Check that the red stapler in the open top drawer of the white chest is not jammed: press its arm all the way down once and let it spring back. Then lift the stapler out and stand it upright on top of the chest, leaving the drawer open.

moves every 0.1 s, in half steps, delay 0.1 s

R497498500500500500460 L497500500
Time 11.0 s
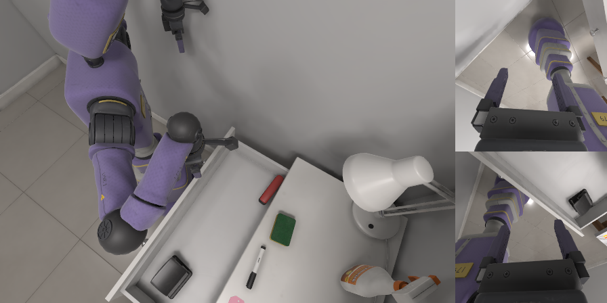C566 R481641301500600500522500402068e454609255 L461640413500600500522500402068e413590442

R515504504499500494460 L495494496
R543510510500502487460 L492486491
R568516517501502483460e532488517 L490480487
R585520520500502477466e539486522 L490478487
R596524523499502474500e541476529 L489476484
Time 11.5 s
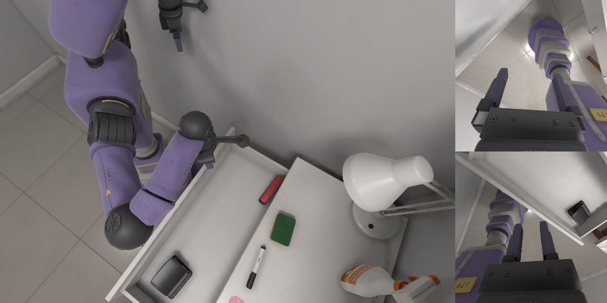C566 R493644304509600500521498402018e457607257 L459637411500600500522500402068e412589441

R596522523501504473500 L486474482
R596520523501504473500 L486472482
R596520523501502473500 L486472482
R596520523501502473500 L487472480
R596520523501502473500 L487472480
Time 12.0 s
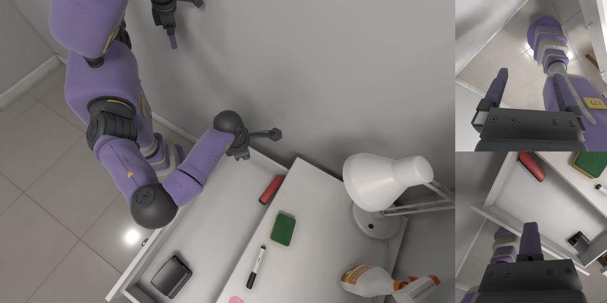C566 R522651311534594499516493402000e471602268 L456629405500600500522500402068e411584438

R596520523501504473500e545496550 L486472482
R594520522501504473500 L486472482
R593518523499502472500 L486474482
R590518521499502474500 L488476483
R577516518500502477500 L489478484
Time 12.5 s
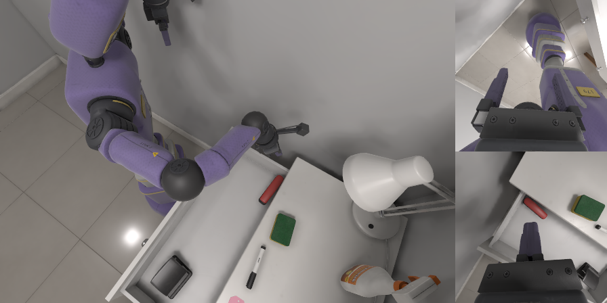C566 R549657317555584497511489401000e482604281 L454621400500600500522500402068e409579434

R559512515499502482500 L490480487
R536506510500500487500 L490486490
R512500504
R500496500501500498500
hold
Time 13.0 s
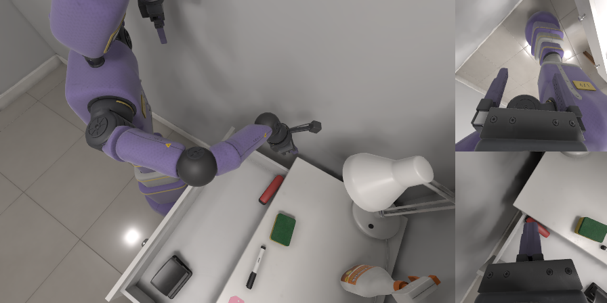C566 R558659319562578496510488401000e486607286 L452618398500600500522500402068e408578433

hold
R497500500
hold
R496498499 L497498500
hold
R496498499 L496498499
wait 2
R496500499 L497500500
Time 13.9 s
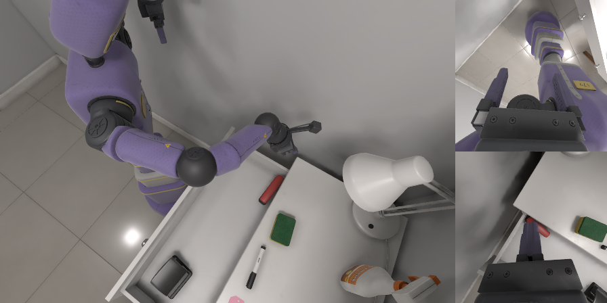C566 R557659319562579496509488401000e486607286 L452618398500600500522500402068e408578433

R497504500e503510502 L497504500e507506500
R497514500e504530501 L497514500e509516502
R497524500e505546496 L498522499e509526502
R496530499e504554495 L498530499e510534503
R497538498e505560496 L498538499e509540504
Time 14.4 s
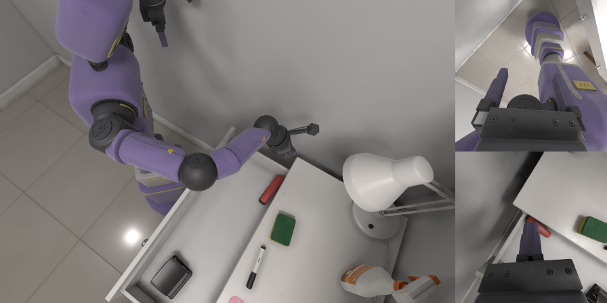C566 R557665319562579496509488401000e486616285 L452623398500600500522500402068e409584434

R497546500e507566498 L497546500e511544506
R497550500e507566498 L497550500e511546506
R497544500e506560499 L497544500e510544503
R498540499e506556499 L497542500e510542503
R497538498e506552499 L497538500e509540502
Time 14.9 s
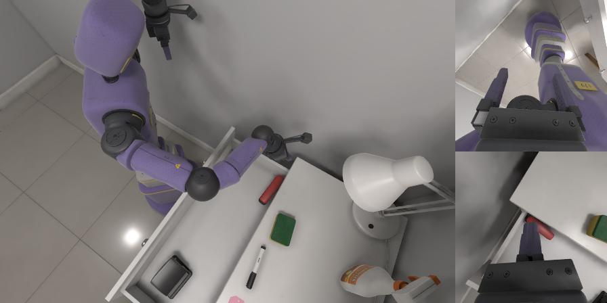C566 R557678319562579496509488401000e487632283 L453636399500600500522500402068e411596435

R497538500500500500500e506552502 L498538499e509540502
R497536500e506552502 L498536499e510540500
R497538500e506552502 L497538500e509542502
R497538500e507552500 L497538500e509542502
R497540500e507552500 L497540500e510542503
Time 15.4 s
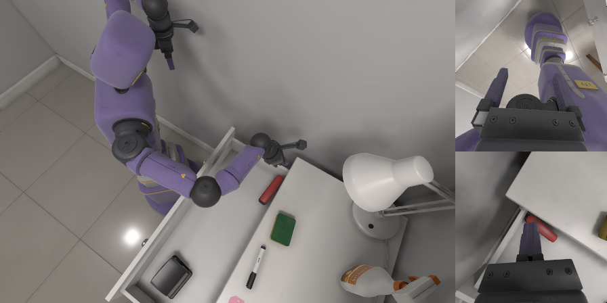C566 R557689319561579496509488401000e488646282 L453647399500600500522500402068e412608436

R498538499e506550502 L497540500e510540503
R498536499e506548502 L497538500e509538502
R496536499e506548502 L498536499e509538502
R497536500e506548502 L498534499499500502500e512540501
R497538500e506552502 L497538500e510542503
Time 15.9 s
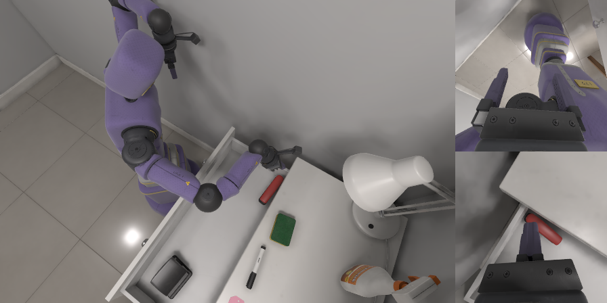C566 R557699319562579496509488401000e489659281 L453658398500600500522500402068e413619437

R497538500e506552502 L497538500e509542502
R497538500e507550500 L496538499e509542502
R498540499e506554502 L496542499e510544503
R498538499e506554502 L497540500e510542503
R497536500e506550502 L498536499e509540502
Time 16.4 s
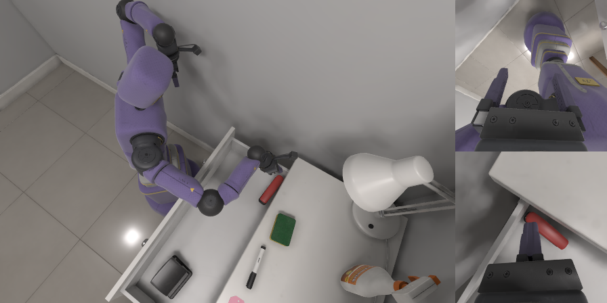C566 R557710319562579496509488401000e490671280 L453668399499600500522500402068e414629438

R497534500e506550502 L498536499e509540502
R498536499e506554502 L497538500e510542503
R498538499e506554502 L497538500e509542504
R497536500e506554502 L496538499e510542503
R496532499e506554502 L496532499501500498500e509540502
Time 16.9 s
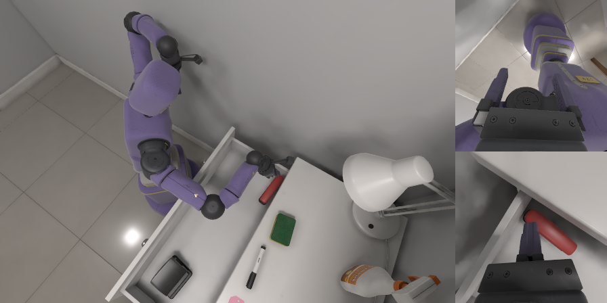C566 R557721319562579496509488401000e491688279 L453680398499600500522500402068e416644439

R497522500e508550503 L497524500e508536499
R497512500e506538505 L496514499e506524499
Re504522505 L496506499
hold
hold
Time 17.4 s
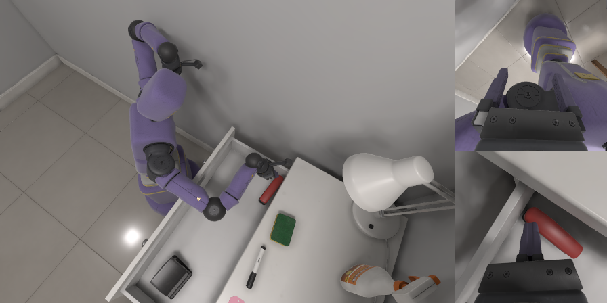C566 R557724319562579496509488401000e491696279 L452683398500600500522500402068e416649439

hold
hold
R501502498
R505504496
R507504498
R507504498
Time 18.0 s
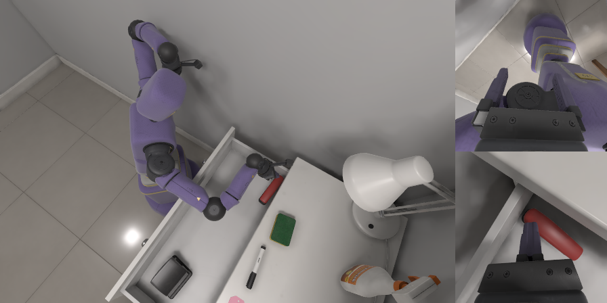C566 R559725319562579496509488401000e492696279 L452683398500600500522500402068e416649439

R507504498501500498500
R508506496
R508506496
R507504498
R505504496
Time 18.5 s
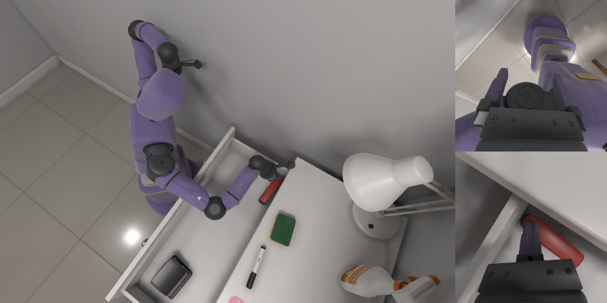C566 R561727318562578497509488401000e492697280 L452683398500600500522500402068e416649439

R501506498
R500508500
R499510502
R499512502
R499516502
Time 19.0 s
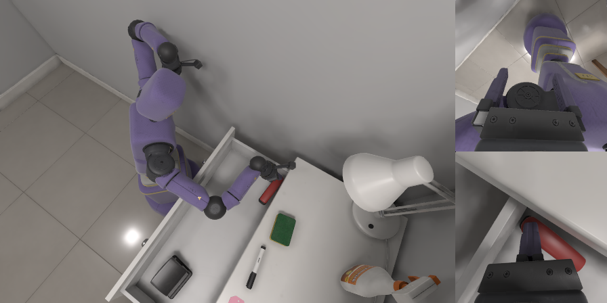C566 R562728318562578497509488401000e492697280 L452683398500600500522500402068e416649439

R497516500
R497518500
R497518500
R497520500
R497522500
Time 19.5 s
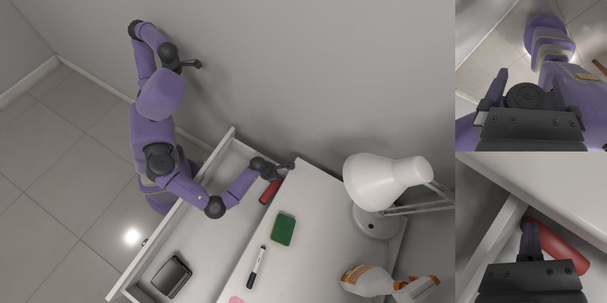C566 R562731318563577497509488401000e492699281 L452683399500600500522500402068e416649439

R497522500
R497524500
R497526500
R496526499
R498500499500500500500
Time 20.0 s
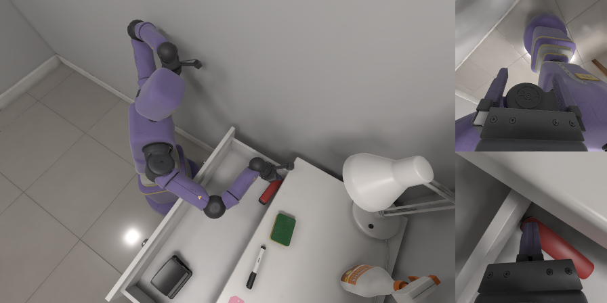C566 R563732318564577497509488401000e492700281 L452683399500600500522500402068e417649439

R498500499500500503500
hold
hold
hold
hold
R497496500499500504500
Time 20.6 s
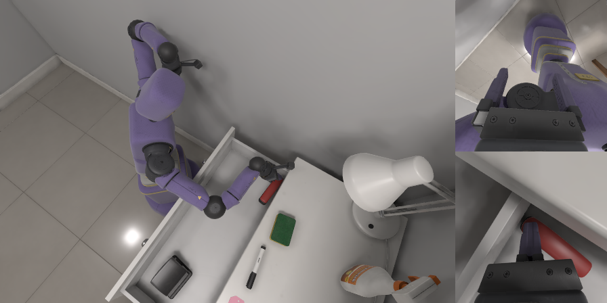C566 R562731318564577496509488401000e492699281 L452683399500600500522500402068e416649439

R496482499
R491478498502496501500
R485480493501490498500
R477484485499482494500
R471490475496476492540
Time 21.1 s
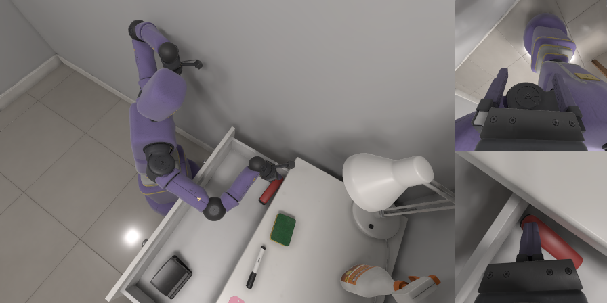C566 R560726317564577501516487402000e490697277 L452683399500600500522500402068e416649439

R467496470496472492540
R464500465497470490540
R460502460497470490540
R459506458498470493529
R463510459498470493500
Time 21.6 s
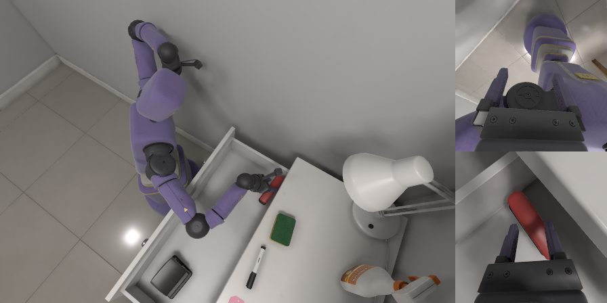C566 R551726308568572515539482410046e478694265 L452683398500600500522500402068e416649439

R466510462496470492500
R471510465496472492500
R476508472498474493500
R487504485499484494500
hold
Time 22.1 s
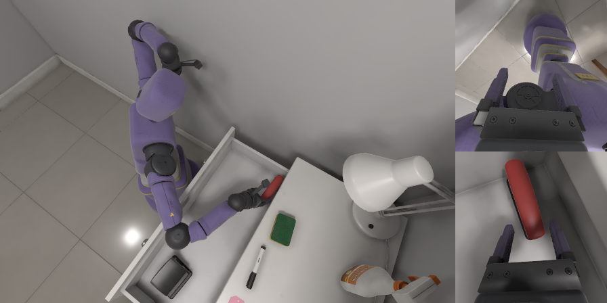C566 R543729298567567531560476423054e463687256 L452683398500600500522500402068e416649439

hold
hold
R497498500
R499500502500498500500
R507510508504494505500
R515522514507490510500
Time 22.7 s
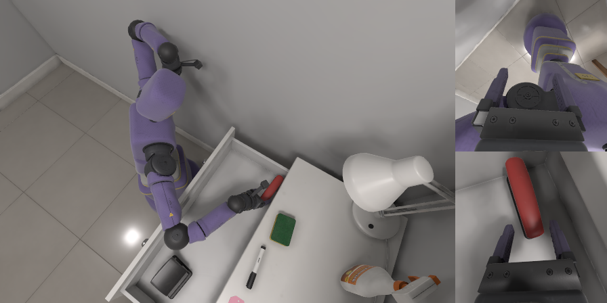C566 R544729298566567532561477424054e464688257 L452683398500600500522500402068e416649439

R521528516509486512500
R522528517509486512500
R516522515508490509500
R511514511506494505500
R505506506503496502500
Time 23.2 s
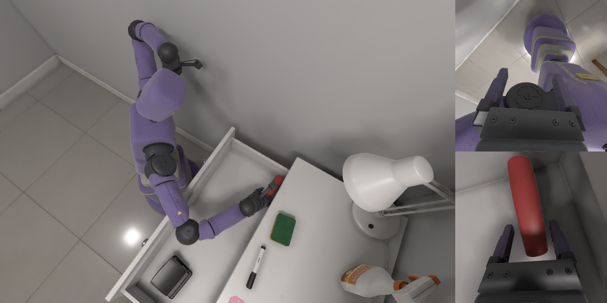C566 R549737302555570545570490430054e472694261 L452683398500600500522500402068e416649439

hold
R497498500
R498498499498500499460
R497498500498500499460
R497498500500500500460
